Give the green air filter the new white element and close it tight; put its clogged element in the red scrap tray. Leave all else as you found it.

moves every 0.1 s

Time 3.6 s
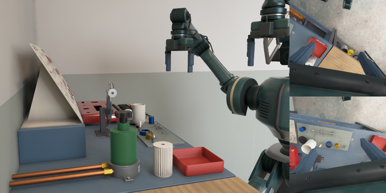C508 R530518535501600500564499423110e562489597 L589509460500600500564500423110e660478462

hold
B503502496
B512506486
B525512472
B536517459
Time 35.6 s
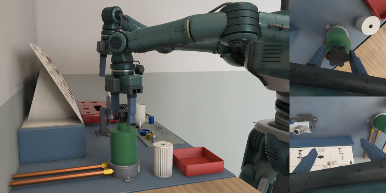C508 R463521501491599495550500413110e517486558 L481547446500600500563501422056e550484415

L500501500500530500500
L500500500500510500500
hold
L500499500500500500481
hold
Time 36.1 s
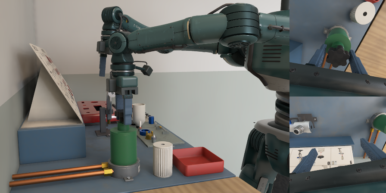C508 R463521501491599495550500413110e517486558 L481547446500600501540501408056e550485414

L500500500
hold
hold
hold
L500500500500477500500
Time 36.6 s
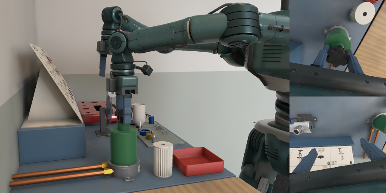C508 R463521501491599495550500413110e517486558 L481547446500600501540501408045e550485414

L500500500500454500490
L500500500500446500500
L500500499500445500500
L500500499500445500500e500496501
L500500499500445500500
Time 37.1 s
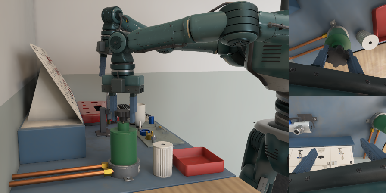C508 R463521501491599495550500413110e517487558 L481547446500600501598501480044e550483415

L501500499500445500500
L501500499500445500500
L501500499500445499500
L501500499500446499500e501494503
L502500499500446500500
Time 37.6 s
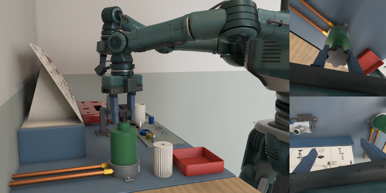C508 R463521501491599495550500413110e517486558 L481547446500600500567500575044e550481416

L502500499500445500500
L502500500500445500500
L502500500500445500500
L502500500500445500500
L502500500500445500500
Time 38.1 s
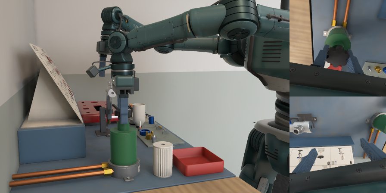C508 R463521501491599495550500413110e517486558 L481546445500600500479500598044e550480417

L502500501500446500500
L502500501500446500500
L502500501500445500500
L502500501500445500500
L501500502500446500500e502492504
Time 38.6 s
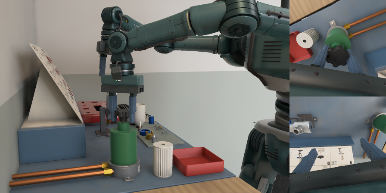C508 R463521501491599495550500413110e517486558 L481546445500600500405500531044e550478418

L501500502500446500500
L501500502500445500500
L500500502500447500500
L500500501500458500500
L500500501500471500500
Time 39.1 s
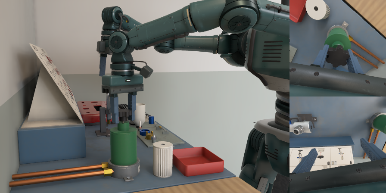C508 R463521501491599495550500413110e517486558 L481546445500600500423500437044e550475419

L500500501500482500500
L500500501500490500512
hold
L500500501500499500500
hold
